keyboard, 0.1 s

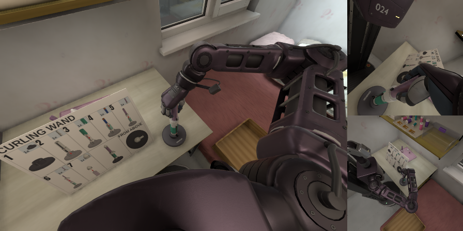R 2 361 218, 3 100 1, -85 4 -53, 18, tips 13 23 105, 18 54 105, 4 53 105, -11 48 102, -23 50 92. Base. Camera 1357, 0 87 50, 100 0 0

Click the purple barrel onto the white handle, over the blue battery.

> f3 x15
